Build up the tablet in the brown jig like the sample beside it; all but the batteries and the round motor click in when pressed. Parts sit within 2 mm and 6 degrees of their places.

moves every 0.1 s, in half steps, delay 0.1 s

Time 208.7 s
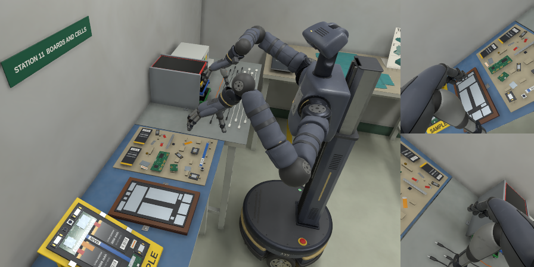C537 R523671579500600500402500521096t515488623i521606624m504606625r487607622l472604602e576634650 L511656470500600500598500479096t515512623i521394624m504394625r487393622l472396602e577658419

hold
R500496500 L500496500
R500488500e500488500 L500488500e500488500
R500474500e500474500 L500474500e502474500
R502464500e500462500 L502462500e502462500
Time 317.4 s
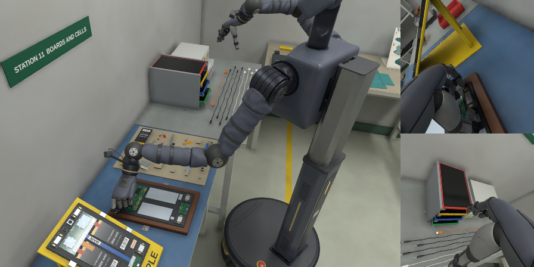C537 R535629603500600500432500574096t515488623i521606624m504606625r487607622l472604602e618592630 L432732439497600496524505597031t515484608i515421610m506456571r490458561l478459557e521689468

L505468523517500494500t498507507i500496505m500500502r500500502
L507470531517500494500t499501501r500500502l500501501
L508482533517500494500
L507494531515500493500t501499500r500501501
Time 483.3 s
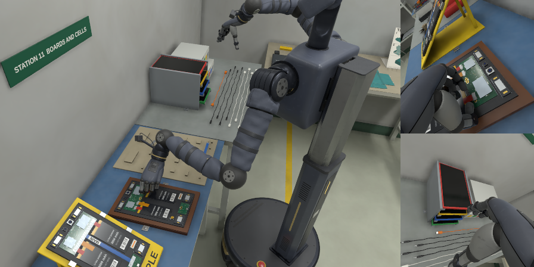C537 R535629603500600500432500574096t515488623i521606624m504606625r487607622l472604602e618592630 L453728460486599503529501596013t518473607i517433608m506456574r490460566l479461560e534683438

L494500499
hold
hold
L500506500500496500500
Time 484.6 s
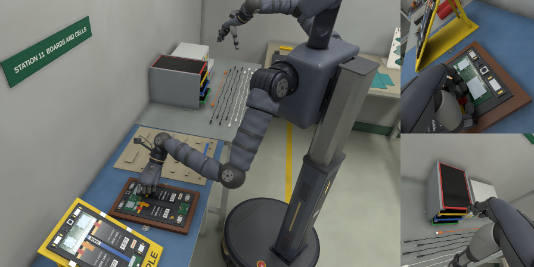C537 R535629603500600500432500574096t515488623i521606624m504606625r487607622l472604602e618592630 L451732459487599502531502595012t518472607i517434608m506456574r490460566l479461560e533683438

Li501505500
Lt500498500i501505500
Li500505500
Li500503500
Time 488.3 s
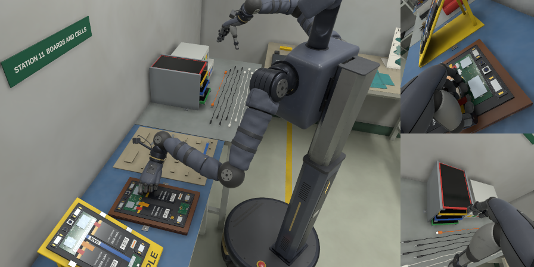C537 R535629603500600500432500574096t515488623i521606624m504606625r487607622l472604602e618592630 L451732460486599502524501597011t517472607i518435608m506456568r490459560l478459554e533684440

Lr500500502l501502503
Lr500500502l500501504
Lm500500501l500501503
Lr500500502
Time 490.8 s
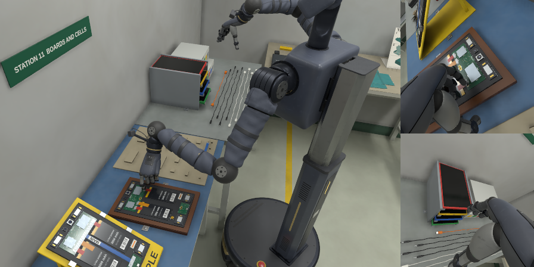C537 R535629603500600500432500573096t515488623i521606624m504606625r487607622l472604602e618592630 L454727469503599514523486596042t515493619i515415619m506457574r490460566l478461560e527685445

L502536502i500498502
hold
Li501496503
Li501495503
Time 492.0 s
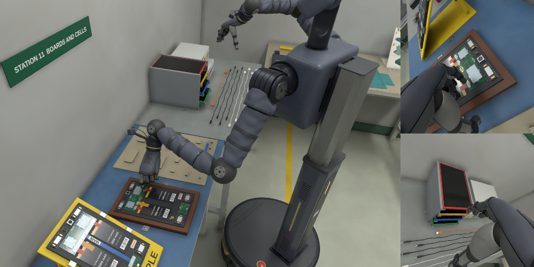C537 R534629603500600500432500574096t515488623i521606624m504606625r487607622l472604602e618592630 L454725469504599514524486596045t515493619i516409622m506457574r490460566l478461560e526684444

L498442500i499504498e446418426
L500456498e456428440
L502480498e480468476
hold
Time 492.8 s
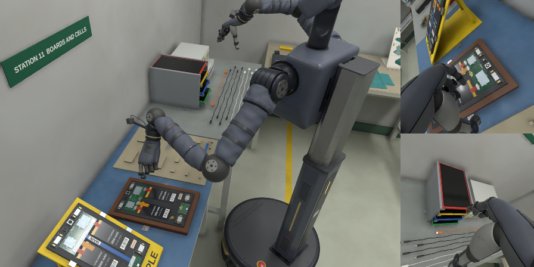C537 R535629603500600500432500574096t515488623i521606624m504606625r487607622l472604602e618592630 L454711470504599515524485596043t515493619i515413620m506457574r490460566l478461560e518671433

L524522532501524496500e516518509
L541534554501542494500e531534518
L558542577502556491500e542544523
L573544596503570493500e552550529
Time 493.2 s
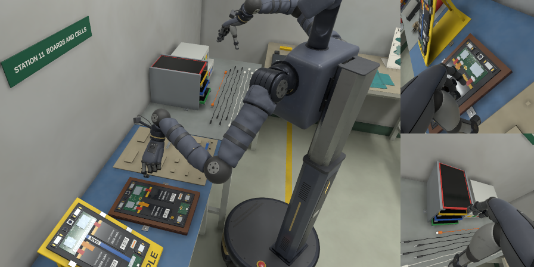C537 R534629603500600500432500574096t515488623i521606624m504606625r487607622l472604602e618592630 L459716476509599514540484590043t515493619i515413620m506457574r490460566l478461560e521675435

L587538613505580495500e563554535
L600526623506586499500e573554541
L610512623507588503500e585552540
L619496610504584509500e598544535
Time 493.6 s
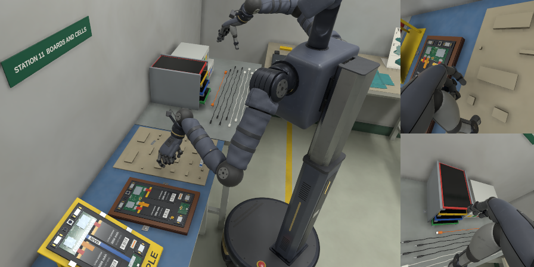C537 R534629603500600500432500574096t515488623i521606624m504606625r487607622l472604602e618591630 L478724499519598508582480554043t515493619i515413620m506457574r490460566l478461560e534686443

L621480589502576516500e609534529
L608464570502566520500e610522522
L588454552502552520500e599512519
L564454537502538518500e580504517
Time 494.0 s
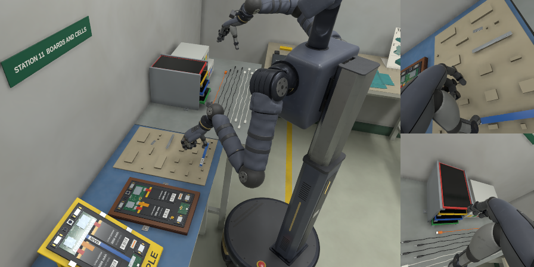C537 R535629603500600500432500574096t515488623i521606624m504606625r487607622l472604602e618592630 L500721517513599500599487505043t515493619i515413620m506457574r490460566l478461560e556694449

L542462523501526514500e556502512
L523476511502514508500e532500507
L509492504e515500503
hold
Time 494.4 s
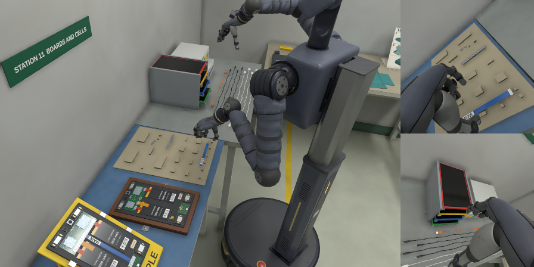C537 R535629603500600500432500574096t515488623i521606624m504606625r487607622l472604602e618592630 L512711525500600500598500479043t515493619i515413620m506457574r490460566l478461560e569695452

hold
hold
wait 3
L500500498
hold
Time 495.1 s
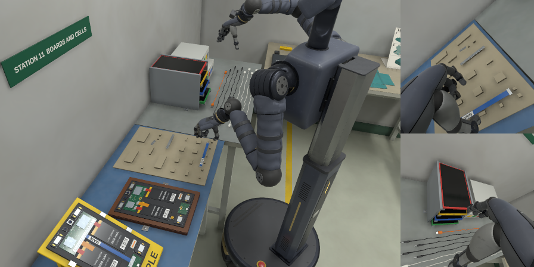C537 R535629603500600500432500574096t515488623i521606624m504606625r487607622l472604602e618592630 L513711525500600500598500479043t515493619i515413620m506457574r490460566l478461560e569695452

hold
hold
L500506500t501496495i501508489e493496489
L500516500504500499500t501488488i501512488e486492476
L500526498506500499500t501489488i501511490e484490467
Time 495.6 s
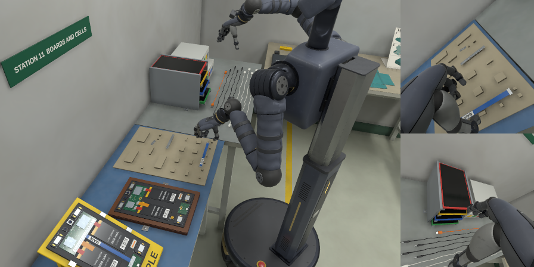C537 R535629603500600500432500574096t515488623i521606624m504606625r487607622l472604602e618592630 L513712525500600500598500479040t515492618i515416617m506457574r490460566l478461560e569694451

L500532498506502499500t501491493i501509497e492488467
L502532498508502498500t501493497e504488472
L502532500508500498500t502491499i501505500e511488477
L500534498508500500500t501493500i501505500e512488481
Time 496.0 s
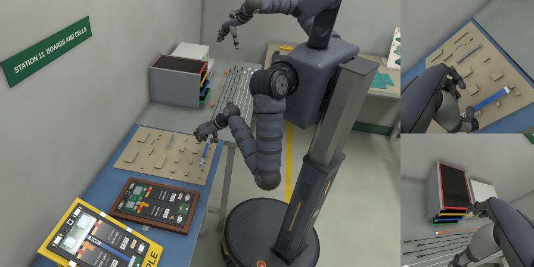C537 R534629603500600500432500574096t515488623i521606624m504606625r487607622l472604602e618592630 L512717525501600504598500478022t516480607i517429608m506457574r490460566l478461560e567692445

L500534498508500500500t499503500i500502499m500500499l501500499e510490481
L500534498506500499500t499503500i500502500m500500501l501500500e509492484
L500532500506500499500t500499500i500501500m500500501e507490486
L500526500506500501500t501497500e508492488
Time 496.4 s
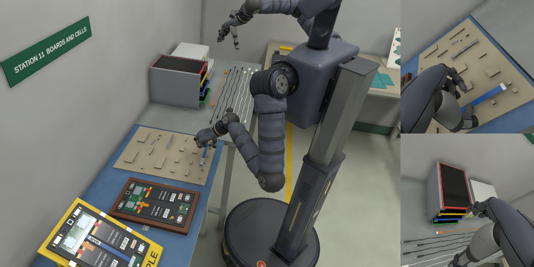C537 R535629603500600500432500574096t515488623i521606624m504606625r487607622l472604602e618592630 L513726525502599510598500478016t516476606i517434607m506457574r490460566l479461559e569690441

L502518498t501496500
L500508498502500500500t500499499i500503499m500500499l500500499
L500502500t500498500i500501500m499500500l499500500
Lt500499500i500502500m500500499l500500499
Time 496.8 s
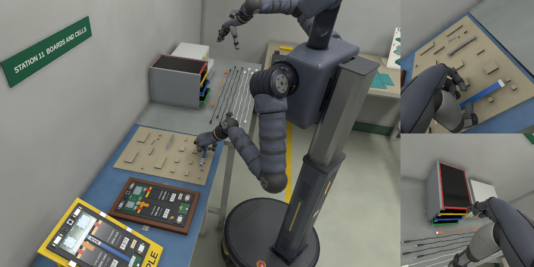C537 R535629603500600500432500574096t515488623i521606624m504606625r487607622l472604602e618592630 L513730524502599513598501478011t517472606i518435607m507457574r490460566l479461559e570688439

Li500499500m500500501l500500501
L500502500i500499500
L500512500501500506500
L502522500504500509500
L502524500m500500499
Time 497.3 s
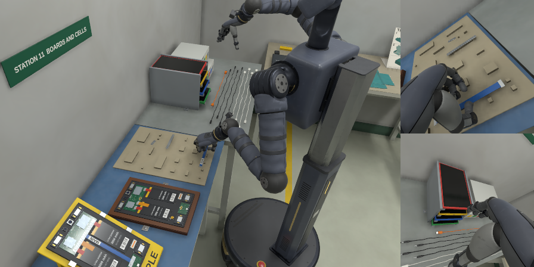C537 R535629603500600500432500574096t515488623i521606624m504606625r487607622l472604602e618592630 L512731525500599514598503478010t517471606i518435607m506457575r490460566l479461560e571688439

L502520500
hold
L500504500
hold
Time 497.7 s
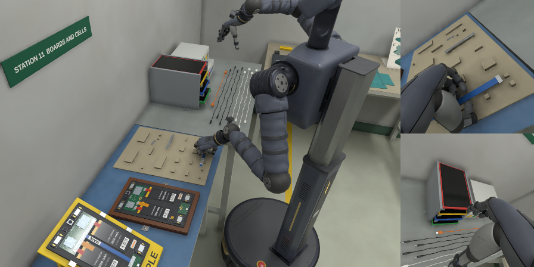C537 R535629603500600500432500574096t515488623i521606624m504606625r487607622l472604602e618592630 L513735525498599515597505478010t517471606i518435607m506457574r490460566l479461560e573688438

hold
Lt500496500i500504500
Lt500495500
Li500505500
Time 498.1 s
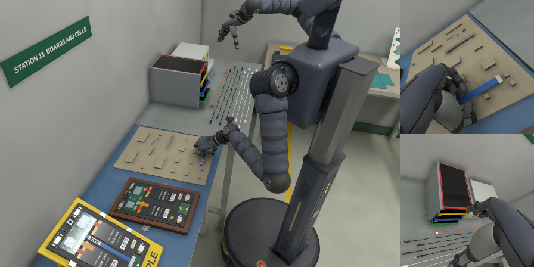C537 R535629603500600500432500574096t515488623i521606624m504606625r487607622l472604602e618592630 L513735525498599515597505478007t517469606i518437608m506457574r490460566l479461560e573688438

Li500505500
Lt500499500
Lt500499500i500503500
Lt500498500
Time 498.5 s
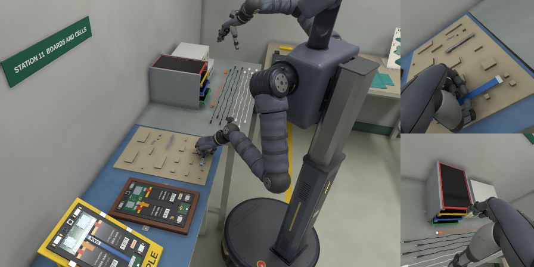C537 R535629603500600500432500574096t515488623i521606624m504606625r487607622l472604602e618592630 L513735525498599515597505478001t517466606i518442608m506457574r490460566l479461560e573688438

Lt500501500
Lt500500499i500502499m500500499r500500499l500500498
Lm500500497r500500497
Lt500498499i500503499l501500497
Lm500500497r500500497
Ll500499498
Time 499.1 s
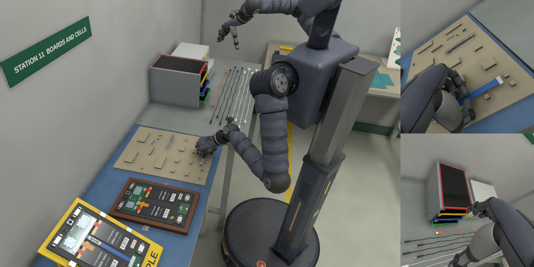C537 R535629603500600500432500574096t515488623i521606624m504606625r487607622l472604602e618592630 L513735525498599515597505478000t517465606i519444607m506457571r491460563l479461558e573688438

Lm500499498r499499498
Ll500499499
L500500500
L500494500
L500486500
L500478500
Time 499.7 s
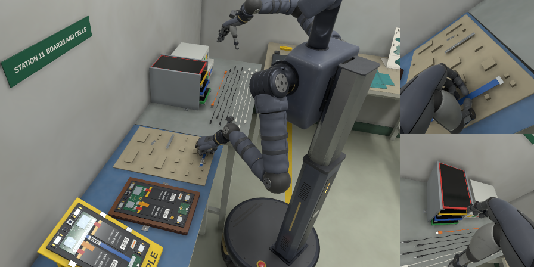C537 R535629603500600500432500574096t515488623i521606624m504606625r487607622l472604602e618592630 L513734525498599515597505478000t517465606i519444608m507456569r490459561l479460555e573688438

L499472496
L489464478498510500500
L478462456498524500500
L464474430498540500500e409420387
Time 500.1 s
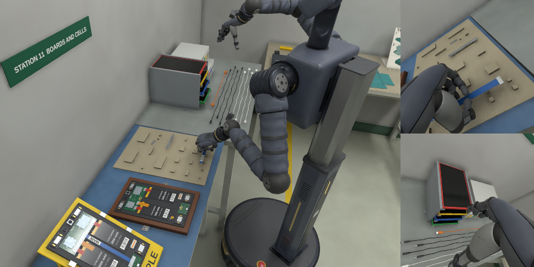C537 R535629603500600500432500574096t515488623i521606624m504606625r487607622l472604602e618592630 L512728523498599515597505475000t517465606i519444608m507456569r490459561l479460555e571686436

L456490414498548498500e388380369
L452498406498552498500e383350383
L455500412498550498500e389340410
L467498434500538500500e411368451
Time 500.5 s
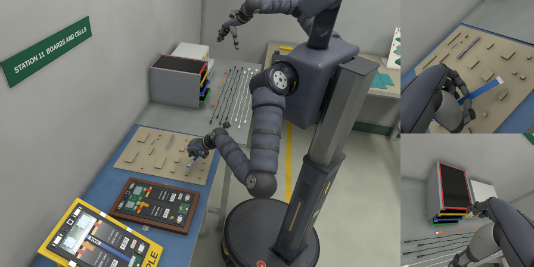C537 R534629603500600500432500573096t515488623i521606624m504606625r487607622l472604602e618592630 L503725505503599512583504445000t517465606i519444608m507456569r490459561l479460555e549663411

L476498456500528500500e437404475
L481500463498522500500e462436488
L481500463498520500500e494466491
L481500461498520500500e526494490
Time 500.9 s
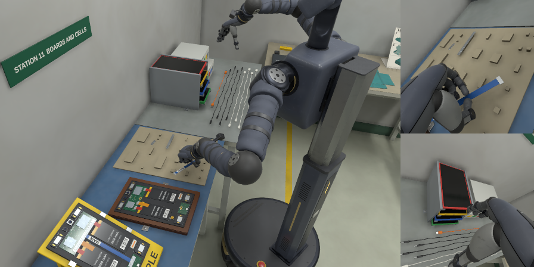C537 R535629603500600500432500574096t515488623i521606624m504606625r487607622l472604602e618592630 L497725494506599510567504426000t517465606i519444608m507456569r490459561l479460555e534640404

L481500459498522500500e539510491
L481500459500524500500e534512494
L481500459500524500500e522508497
L481500459498526500500e512502497
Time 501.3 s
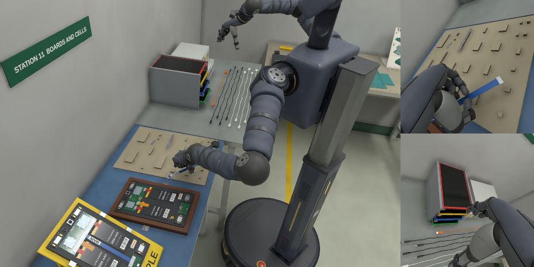C537 R535629603500600500432500574096t515488623i521606624m504606625r487607622l472604602e618592630 L493725485507599508555503416000t517465606i519444608m507456569r490459561l479460555e540640402

L475500446498532500500e513512501
L466500432498540500500e520536508
L460498421498546500500e516556517
L458498415498550500500e499560525
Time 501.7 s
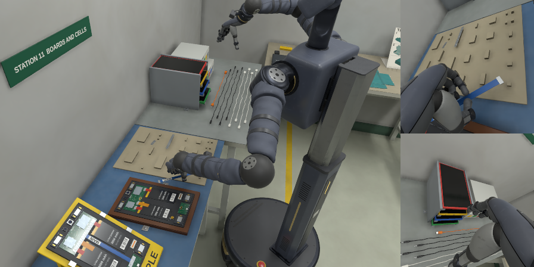C537 R534629603500600500432500574096t515488623i521606624m504606625r487607622l472604602e618592630 L488725475509599505538502407000t517465606i519444608m507456569r490459561l479460555e544644402

L457500409498554500500e473544527
L455502410498554502500e445512521
L459510417498548502500
L468524433496538501500
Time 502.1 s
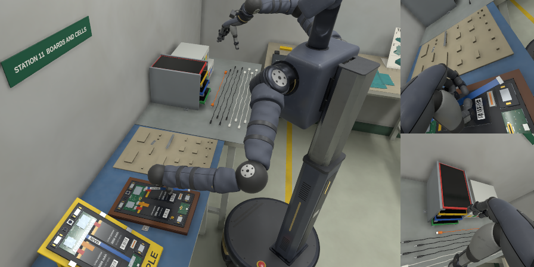C537 R535629603500600500432500574096t515488623i521606624m504606625r487607622l472604602e618591630 L477725454509600502497502400000t517465606i519444608m507456569r490459561l479460555e540653407

L478526458496526501500
L490514482498512500500
L499504494
hold
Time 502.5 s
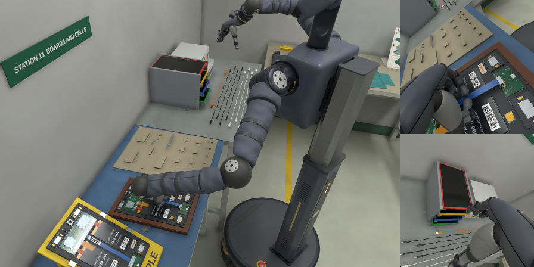C537 R534629603500600500432500574096t515488623i521606624m504606625r487607622l472604602e618591630 L472729444508600499477501403000t517465606i519444608m507456569r490459561l479460555e530653411

hold
L500502500498498502500
L502508500497498503500
L502514500497498503500
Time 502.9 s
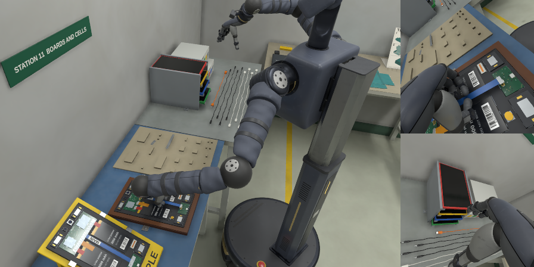C537 R535629603500600500432500574096t515488623i521606624m504606625r487607622l472604602e618591630 L472730443508600499477500403000t517465606i519444608m507456569r490459561l479460555e531653410

L502516500
L500510500
L500504500
hold
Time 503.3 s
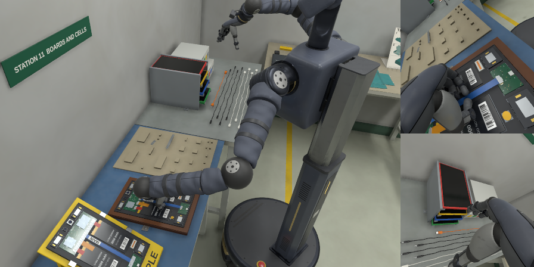C537 R535629603500600500432500574096t515488623i521606624m504606625r487607622l472604602e618591630 L473732443506600497478499402000t517465606i519444607m507456569r490459561l479460555e531654411

hold
hold
Lt500499500i500501500
Lt500502500i500498500
Lt500503500i500497500
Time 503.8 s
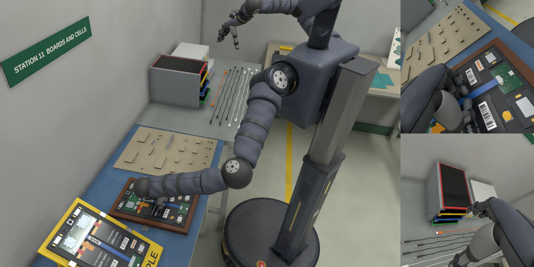C537 R535629603500600500432500574096t515488623i521606624m504606625r487607622l472604602e618591630 L472732443506600497478499402000t517465606i519444607m507456569r490459561l479460555e531654411

Lt500505501i499495500
Lt500503500
Li499496501
Li499497501
